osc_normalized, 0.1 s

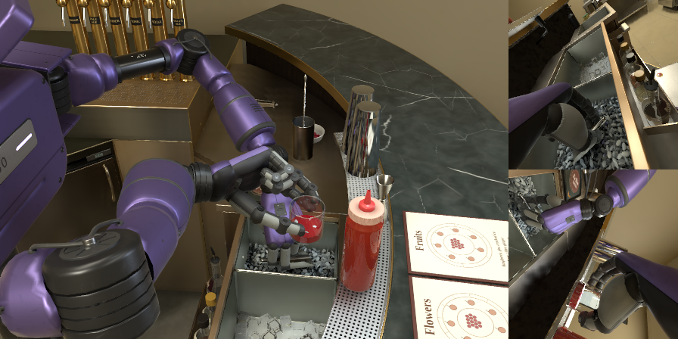R 750 149 1170, 91 -22 -36, 24 97 0, 74, tips 26 29 218, 42 129 220, 11 129 219, -18 75 98, -39 73 89. L 655 368 767, -2 6 -100, -37 92 7, 9, tips 24 -62 218, 41 -96 218, 11 -98 218, -17 -75 98, -39 -74 89. Camera 790 -718 1926, -14 80 -59, 99 15 -3

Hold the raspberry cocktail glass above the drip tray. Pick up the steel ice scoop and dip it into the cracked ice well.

[0.000, 0.000, 0.000, 0.000, 0.000, 0.000, 0.30, 0.000, 0.000, 0.000, 0.000, 0.000, 0.000, 0.000, 0.000, 0.000, 0.000, 0.000, 0.000, 0.000, 0.000, 0.000, 0.000, 0.000, 0.000, 0.000, 0.000, 0.000, 0.99, 0.009, -0.002, 0.000, 0.000, 0.000, 0.000, 0.000, 0.000, 0.000, 0.000, 0.000, 0.000, 0.000, 0.000, 0.000]
